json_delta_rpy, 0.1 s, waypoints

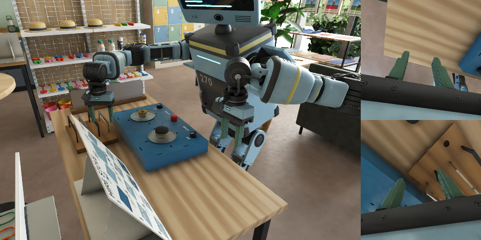R 607 -100 128, 1 0 -100, 85 -53 0, 65. L 341 404 215, 0 1 -100, 6 -100 -1, 46. Base. Camera 805 880 614, -46 -76 -46, -86 51 0

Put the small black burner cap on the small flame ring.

{"right": {"position": {"x": -1.0, "y": -0.9, "z": 0.2}, "rotation": {"roll": 0.4, "pitch": 0.0, "yaw": -0.1}}, "left": {"position": {"x": -0.5, "y": -0.5, "z": 0.2}, "rotation": {"roll": 0.2, "pitch": -0.2, "yaw": -0.8}}, "base": {"forward": 21.0, "left": 31.8, "turn_left": 0.1}}
